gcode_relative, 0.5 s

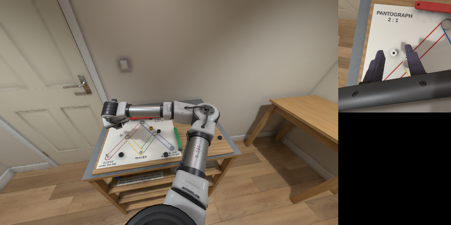R 765 197 914, 53 19 -83, 35 -94 1, 38. Base. Camera 255 -14 1373, 77 -13 -62, -16 -99 0

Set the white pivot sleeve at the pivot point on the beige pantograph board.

G91 G1 X4.0 Y13.3 Z-28.7 A0.0 B0.1 C1.2 S38.0
